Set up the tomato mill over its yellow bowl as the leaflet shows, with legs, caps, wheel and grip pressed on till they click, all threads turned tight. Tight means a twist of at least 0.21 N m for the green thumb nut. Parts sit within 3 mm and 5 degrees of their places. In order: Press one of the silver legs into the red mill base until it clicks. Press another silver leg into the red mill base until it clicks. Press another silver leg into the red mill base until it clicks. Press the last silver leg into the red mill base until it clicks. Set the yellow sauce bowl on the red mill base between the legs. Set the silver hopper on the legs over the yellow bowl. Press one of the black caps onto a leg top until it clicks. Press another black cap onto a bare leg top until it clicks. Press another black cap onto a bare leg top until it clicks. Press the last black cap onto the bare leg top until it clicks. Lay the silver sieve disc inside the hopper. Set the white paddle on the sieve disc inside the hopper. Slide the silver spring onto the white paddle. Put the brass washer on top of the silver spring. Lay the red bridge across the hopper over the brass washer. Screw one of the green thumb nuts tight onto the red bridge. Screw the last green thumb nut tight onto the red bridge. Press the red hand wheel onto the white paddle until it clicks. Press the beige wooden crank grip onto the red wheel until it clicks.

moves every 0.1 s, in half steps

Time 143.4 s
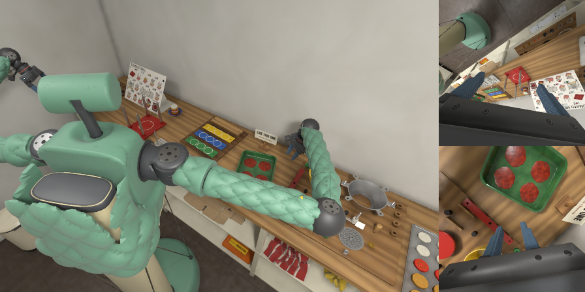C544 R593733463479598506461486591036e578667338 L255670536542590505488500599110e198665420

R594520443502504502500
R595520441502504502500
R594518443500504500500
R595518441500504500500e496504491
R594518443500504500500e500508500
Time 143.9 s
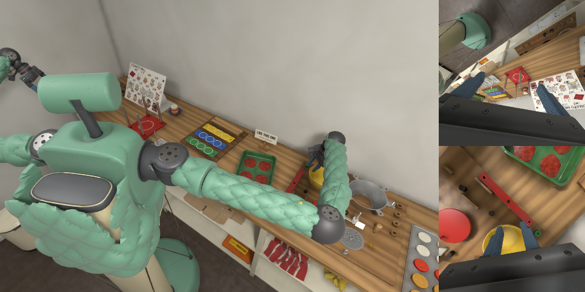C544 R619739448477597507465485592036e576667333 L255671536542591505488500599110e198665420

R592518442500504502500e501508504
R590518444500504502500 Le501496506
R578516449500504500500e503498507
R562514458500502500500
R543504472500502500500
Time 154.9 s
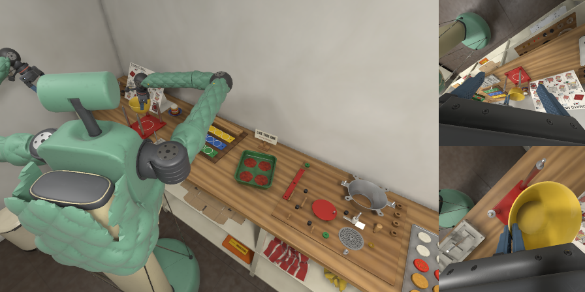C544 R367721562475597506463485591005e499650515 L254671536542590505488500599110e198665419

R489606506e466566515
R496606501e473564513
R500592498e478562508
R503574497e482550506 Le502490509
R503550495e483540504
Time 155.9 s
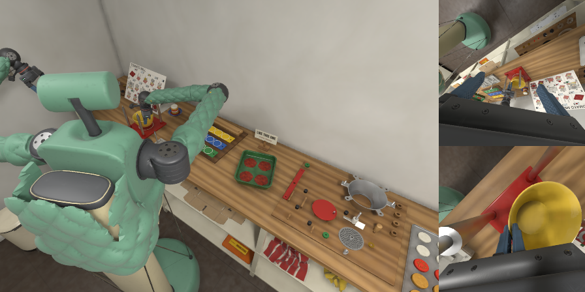C544 R365752563475597506462484591005e494667517 L254671536542590505488500599110e198665419

hold
hold
R503496497
R505496497
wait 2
R502496498
hold
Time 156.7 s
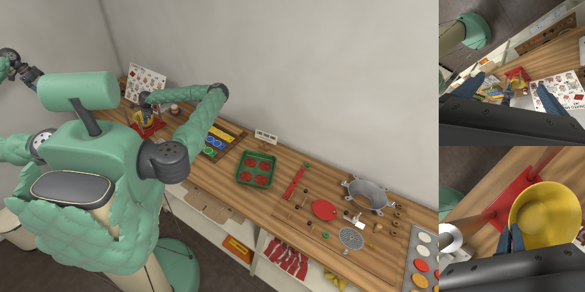C544 R365752563475597506462485591005e495667517 L254671536542590505488500599110e198665419

R502498498502500502500
R503508497
R503518497
R500520498
R500514498
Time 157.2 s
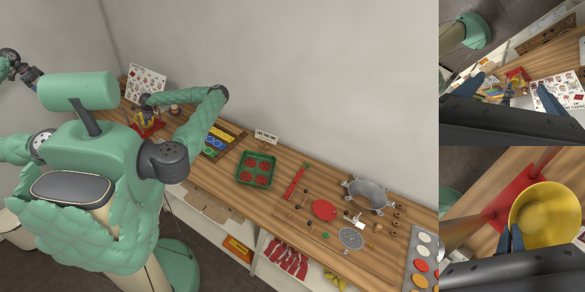C544 R365756563474597506462484591005e495670517 L254671536542590505488500599110e198665419

hold
hold
hold
R502498498498500500519
hold
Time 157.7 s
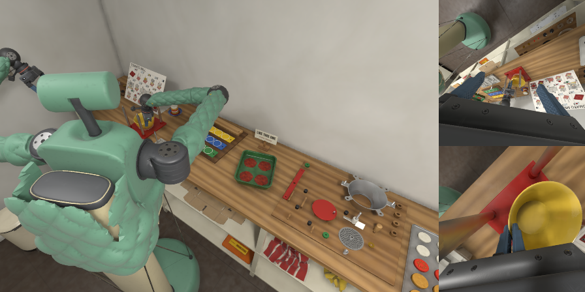C544 R365757563475597505462485591011e494670517 L254671536542590505488500599110e198665419

hold
hold
hold
hold
R501482496
R501462496
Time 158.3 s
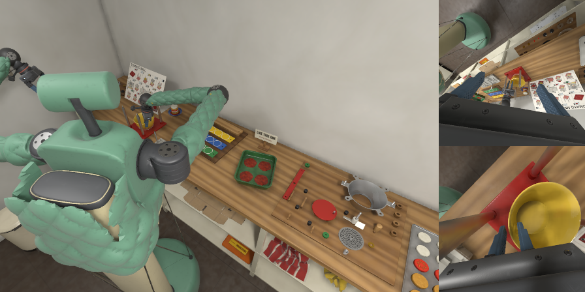C544 R365755563475597505462485591024e494670517 L254671536542590505488500599110e198665419

R500438498
R502420498e495460503
R502404498e497452503
R502392498e496448501
R503386497
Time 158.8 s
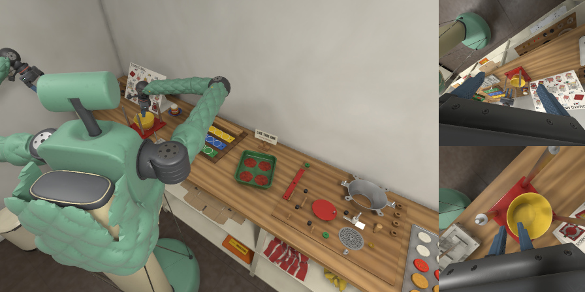C544 R365735563475597505462485591024e496657517 L254671536542590505488500599110e198665419

R507390495500502500500
R527404489502508500500
R554428479502514498512
R582460469502522498500
R600484462500528498500e571474464
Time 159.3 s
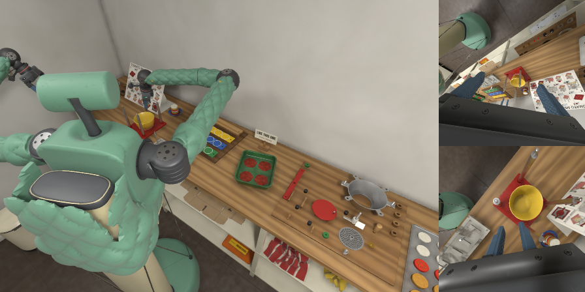C544 R375714560476597510471483594030e508645511 L254671536542590505488500599110e198665419

R607496460501530496500e576480459
R607494460503530497500e577486455
R607498458503530497500e574488452
R605496459501530496500
R607496460501530496500
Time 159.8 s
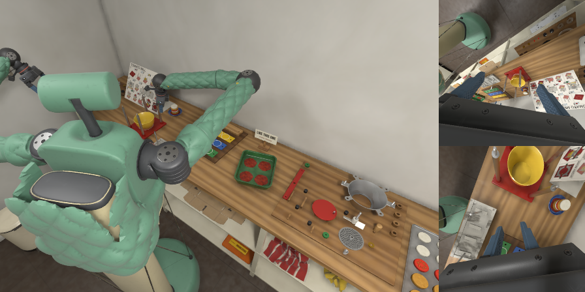C544 R406713548483597518501482598036e531639497 L254671536542590505488500599110e198666419

R609496458501530496500
R607494458503530497500e568494439
R605496459503530497500e563490438
R607498460501530494500
R609498458501530496500
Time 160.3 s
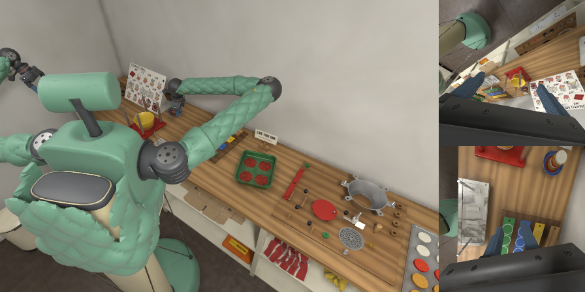C544 R435713538492597523527479594036e552638478 L255671536542590505488500599110e198666419

R609500458503530497500
R610504456503532497500e558506422
R607504458501532496500
R607504458501530496500
R607506458503530495500
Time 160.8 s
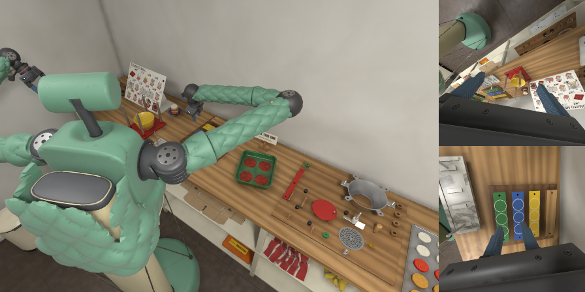C544 R463715527502596526552477582036e569641454 L254671536542590505488500599110e198666419

R610508456503530495500e548516410
R607508460501530496500e541516413
R607508458501530496500e538522410
R609508458503530497500e532526407
R607508458503530497500e531526404
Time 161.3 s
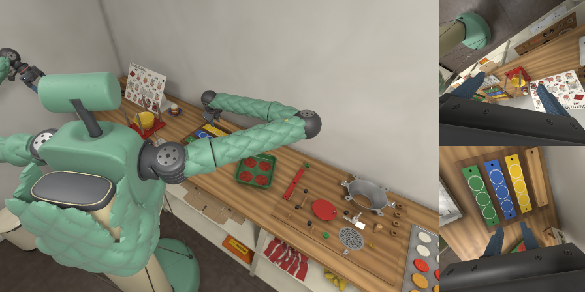C544 R492717516513596526571473564036e582646426 L255671536542590505488500599110e198665419

R608508456503530497500e525526403
R608508456503530497500
R608508456501532496500
R610508456501532496500
R610508456501530496500
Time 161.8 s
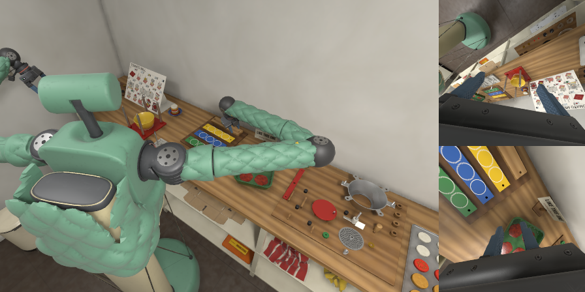C544 R520720505522595523586470542036e587655398 L254671536542590505488500599110e198666420

R608508456499530496500
R608508454497530495500
R606508455497530495500
R606508453497530497500
R604508455497530497500
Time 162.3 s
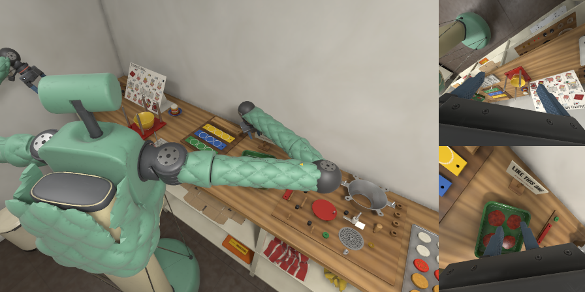C544 R548722493530595513593468518036e587662374 L255671536542590505488500599110e198666420

R606508455497530497500
R608508454497530497500
R606508453497530495500e490518453
R606508453497530495500e490518461
R604508455497530497500e491516465
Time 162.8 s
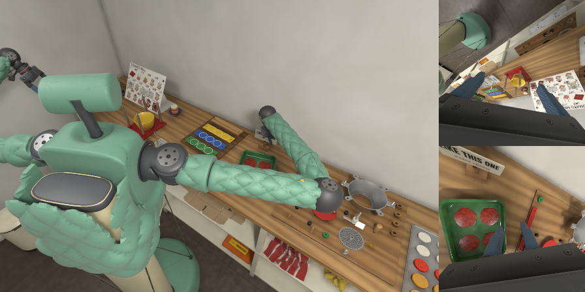C544 R576725481534594501594466492036e584667358 L255670536542590505488500599110e198666420

R602508454497530497500e492510470
R604510453497530495500e493508476
R604512455497530495500e494504478
R604514455497530497500e496504483
R601514456497530497500e497506493
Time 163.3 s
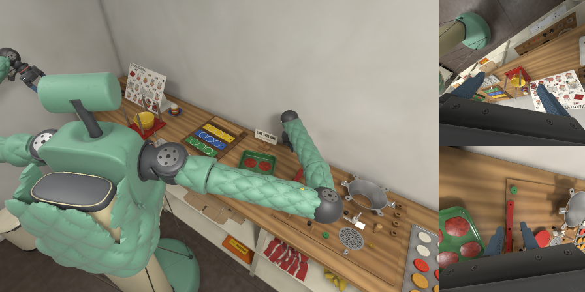C544 R603729470535593489587463468036e582670350 L255670536542590505488500599110e198665420

R602518453497530495500
R602518453497530495500
R600518454497530497500
R599516458497530497500e504496511
R600518456497530495500e505498515
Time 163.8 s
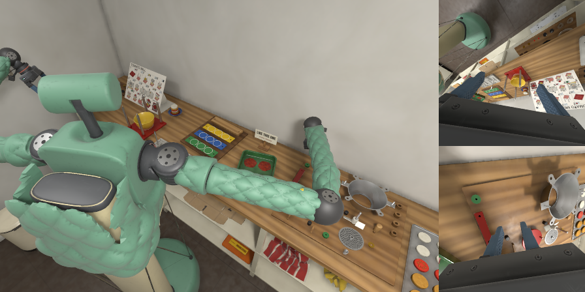C544 R631734458532592476574460446036e582670349 L255671536542591505488500599110e198665420

R600518456497530495500e506496520
R600518456497530495500e507492524
R598518456497528495500e509494533
R597518458497528497500
R597516458497530495500
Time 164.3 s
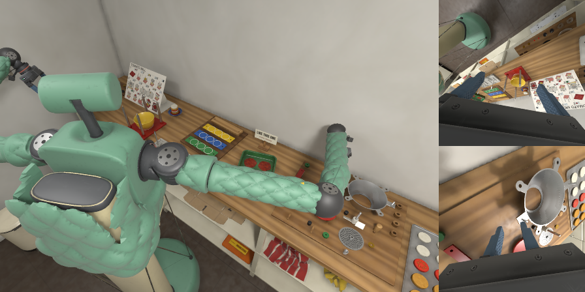C544 R657740446526590465556456430036e583669355 L255670536542591505488500599110e198665420

R584516463497528495500
R564516471499522496500
R541514480500514498500
R523514487
R509508496
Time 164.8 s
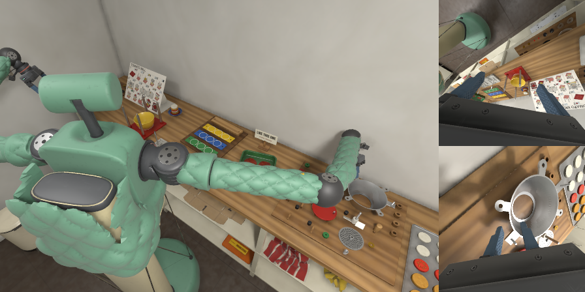C544 R671745440522589461545455423036e585666363 L255670536542591505488500599110e198665420

hold
hold
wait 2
R498496498
R497496497
R494496499
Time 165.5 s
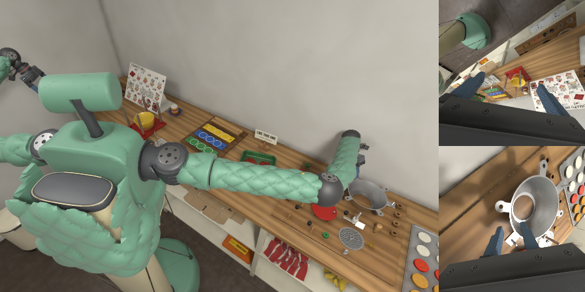C544 R671746441522589461545455423036e585666363 L255670536542591505488500599110e198665420

hold
hold
hold
R499506494
R503518486
R508532481
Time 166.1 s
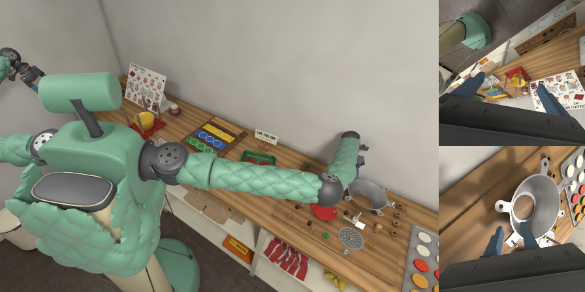C544 R671747440523589461545455423036e585666363 L255670536542591505488500599110e198665420

R511540480
R511540480
R509538477
R506528483
R502514490
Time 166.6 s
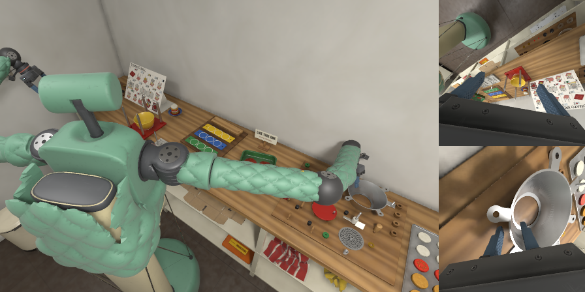C544 R674759435522589461545455423036e586666365 L255670536542591505488500599110e198665420

R499504494
R499500496
hold
R498496500500500500464
hold
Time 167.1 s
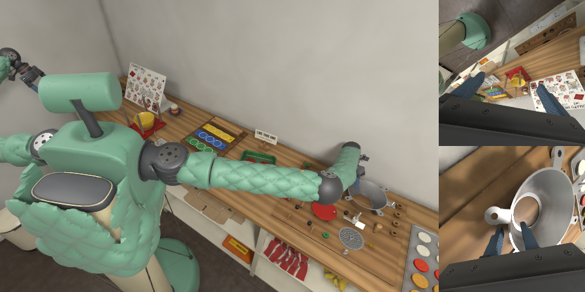C544 R674760434522589461545455423036e586666365 L255670536542591505488500599110e198665420

hold
hold
hold
hold
R496498499502500500500
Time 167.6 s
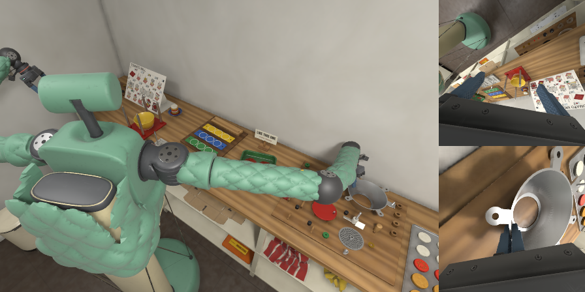C544 R674760434523588459545453424004e586666366 L255670536542591505488500599110e198665420

hold
hold
hold
R498478500
R498458500e495508487
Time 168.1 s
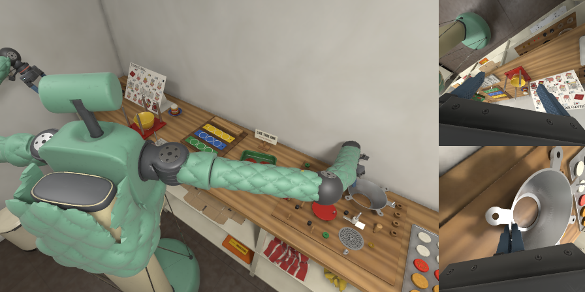C544 R674759435523589460545454423004e586666365 L255670536542591505488500599110e198665420

R499434496
R497420497
R496428499
R496446499
R498470500
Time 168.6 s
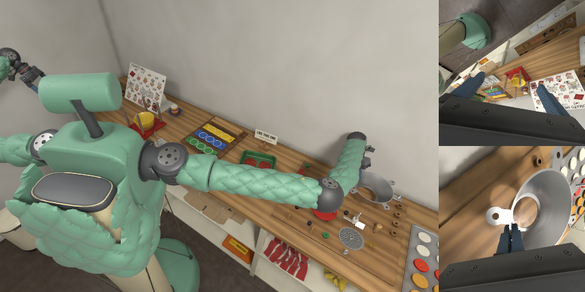C544 R674743434522589461545455423004e584667359 L255670535542591505488500599110e198665420

R498486500
hold
hold
R485490503497496497500
R469486512497490497500
